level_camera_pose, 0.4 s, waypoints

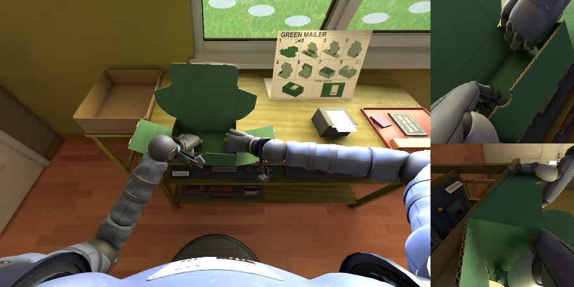R 75 556 419, 3 64 77, -100 -1 4, 0, tips 12 37 124, 21 50 125, 4 50 124, -13 50 121, -28 49 110. L -82 571 355, 1 100 4, -42 4 -91, 64, tips 16 -8 124, 21 -89 125, 5 -85 124, -12 -82 122, -28 -84 109. Base. Head 0 54. Camera 585, 0 81 59, 100 0 0
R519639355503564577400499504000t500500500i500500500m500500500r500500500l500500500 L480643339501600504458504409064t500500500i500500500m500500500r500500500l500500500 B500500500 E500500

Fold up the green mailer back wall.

R520643356504563577400500505000t504516495i499492497m500498499r501498499l500499499 L479632339500600499458499409087t499513500i500491500m500487501r500483500l500487497
